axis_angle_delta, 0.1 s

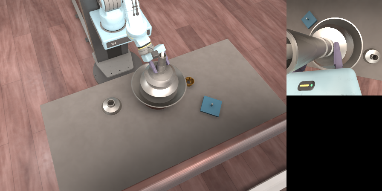R 611 21 246, 66 18 -73, 27 -96 0, 62. Base. Camera 1092 -260 991, -45 21 -87, 41 91 1

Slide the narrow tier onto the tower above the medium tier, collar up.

position: -1.9 -0.8 1.1; rotation: -0.93 0.36 -0.04 0.4
